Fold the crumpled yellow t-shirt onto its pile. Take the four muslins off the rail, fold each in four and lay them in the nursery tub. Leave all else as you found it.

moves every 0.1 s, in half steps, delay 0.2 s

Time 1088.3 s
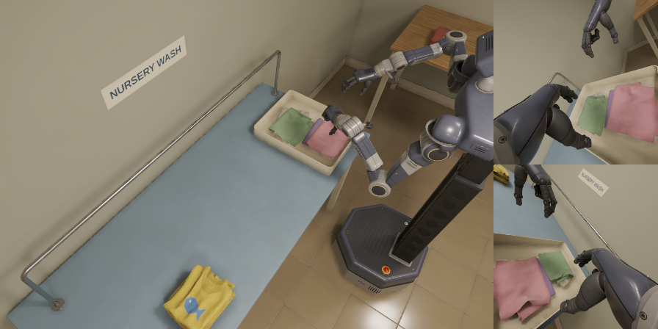C552 R632786589469595501405469491083t515498624i524596625m507596625r490540566l479539559e746742621 L597786534483593533506534406083t515503625i524404626m507404625r490460566l478461560e645805465

Re497582481
Re493582477
Re487580474
R500498498e484576470
Re481574465
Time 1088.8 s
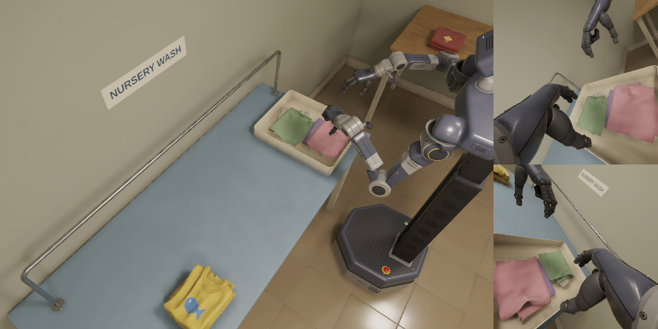C552 R633786589469595500405469491083t515498624i524596625m507596625r490540566l479539559e745764615 L597786535483593533506534406083t515503625i524404626m507404625r490460566l478461560e645805465

Re477570462
Rt500498500i500503500m500502500e477564462 L503500496t500503500i500497500m500496500
R515490494502496502500t500490499i500507500m500510501e494542471 L512502486t500510498i500491499m500489500
R532482486499488504500 L524506473500502500500i500491498
R541476481499486506500i500506499m499507500 L529508468i500495499
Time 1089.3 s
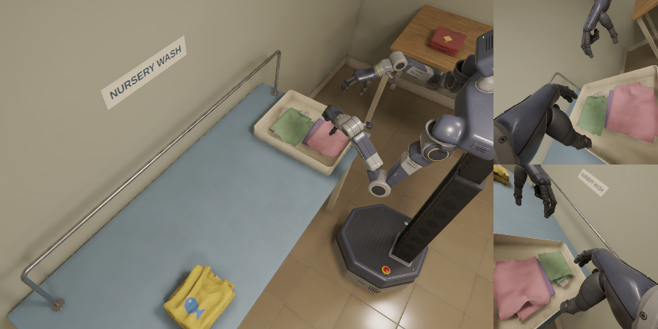C552 R633785589469595500406469489091t515494624i524600625m507600625r490540566l479539559e741782605 L597786533483593533506534406092t515507624i524399625m507399625r490460566l478461560e646805465

R541476481499486506500 L531510466500502500500t500502500
R541478483497484506500 L531512466
R539478483497484506500 L527512467
R539478483499484506500 L527510467500502500500
R541476483499484506500 L529510466
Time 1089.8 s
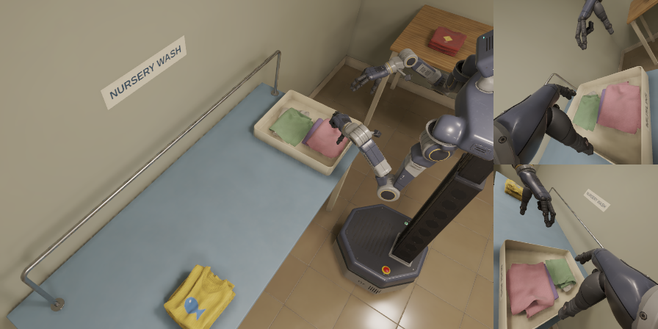C552 R644779584463593494410463477096t515488623i524604625m506607626r490540566l479539559e750783601 L605789525483593533505534406096t515512623i524394624m507394625r490460566l478461560e656808461

R541476483497484504500 L529512466
R539478481497484504500e523498491 L531512466498502498500
R539478483497486506500e524498487 L529510468
R538478485497486506500 L527510467500502500500
R526486487499490504500 L519508478
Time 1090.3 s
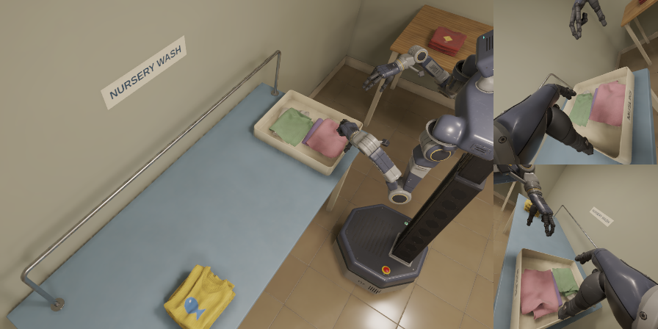C552 R655772579460591487417458465096t515488623i524604625m506607626r490540566l479539559e757784597 L613792516484593533504534406096t515512623i524394624m507394625r490460566l478461560e667810459

L507502491
R502500498
R500500500
hold
hold
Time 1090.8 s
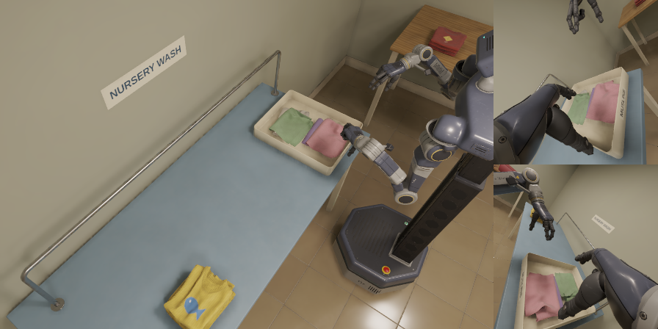C552 R658771578459590485419456461096t515488623i524604625m506607626r490540566l479539559e759785596 L615793513484593533503534406096t515512623i524394624m507394625r490460566l478461560e671810459

R503498496
R503498496 L503498496
hold
hold
hold
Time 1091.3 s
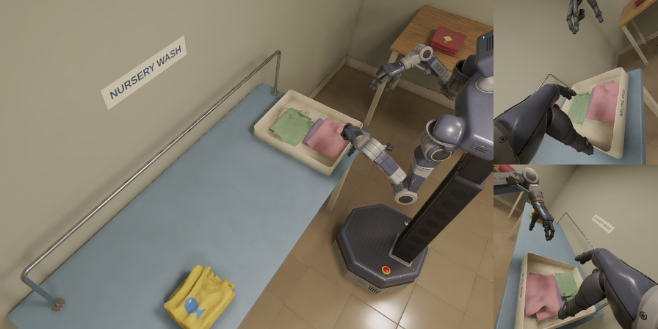C552 R658771578459590485419456461096t515488623i524604625m506607626r490540566l479539559e759784596 L616793513484593533503534406096t515512623i524394624m507394625r490460566l478461560e671810459

hold
hold
hold
hold
hold
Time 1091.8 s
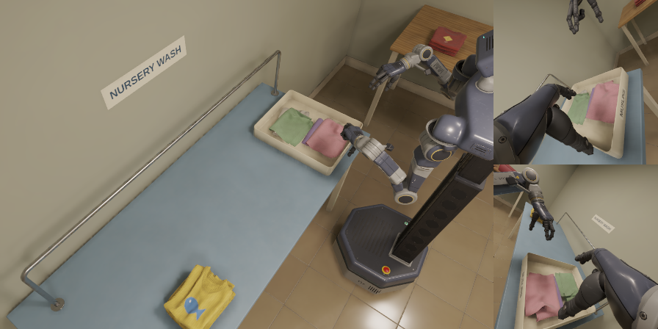C552 R658771578459590485419456461096t515488623i524604625m506607626r490540566l479539559e759784596 L616793513484593533503534406096t515512623i524394624m507394625r490460566l478461560e671810459

hold
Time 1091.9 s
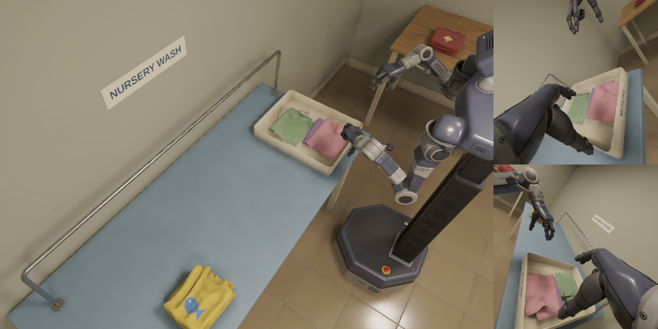C552 R658771578459590485419456461096t515488623i524604625m506607626r490540566l479539559e759784596 L616793513484593533503534406096t515512623i524394624m507394625r490460566l478461560e671810459

hold
hold
hold
hold
hold
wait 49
done
